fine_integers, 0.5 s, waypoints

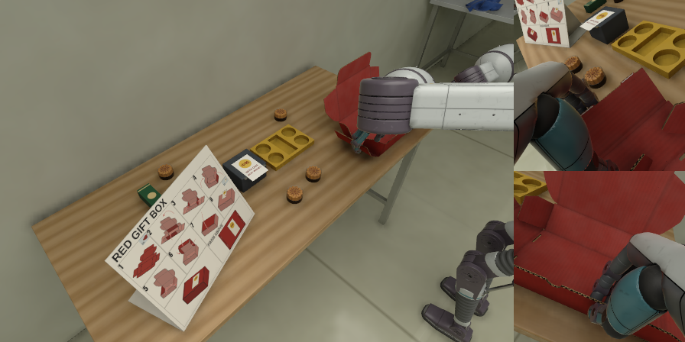R 541 -64 842, 1 27 -96, 100 1 1, 0, tips 24 48 151, 31 65 152, 7 66 151. L 585 194 881, 14 -5 -99, -31 -95 1, 75, tips 21 -11 153, 30 -105 155, 6 -106 154. Base. Camera 189 1099 1697, 52 -46 -72, -69 -72 -4
54121,-6443,84168,-20709,-20878,-2898,0,2377,4827,15106,3054,6506,15178,682,6616,15111,58512,19442,88126,30665,-4906,2212,7476,2105,-1065,15325,2954,-10550,15455,582,-10612,15437,0,0,0

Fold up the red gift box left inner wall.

54249,-6543,82765,-20745,-20854,-2720,0,2583,7634,13863,2918,4957,14493,688,6177,14964,58954,19412,87826,30684,-4926,2174,7422,2110,-1058,15324,2996,-10459,15482,573,-10615,15480,-8,-2,-1
